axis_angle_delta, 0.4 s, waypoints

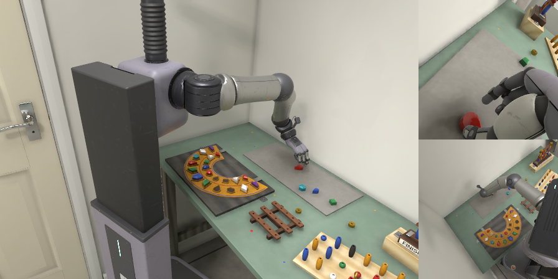R 549 -292 807, 24 -10 -96, -40 -92 0, 20, tips 12 16 104, 13 62 105, 6 36 62, -8 34 55. Base. Camera -570 -684 1527, 69 54 -49, 62 -78 1

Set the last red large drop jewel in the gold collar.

position: 0.0 0.1 -2.2; rotation: 0.07 0.08 -0.99 1.4; gripper: 1.5; thumb: 0.0 0.4 0.0; index: 0.0 -0.4 0.0; middle: 0.0 0.0 -0.1; ring: 0.0 0.0 0.0
base: 0.0 0.0 0.0
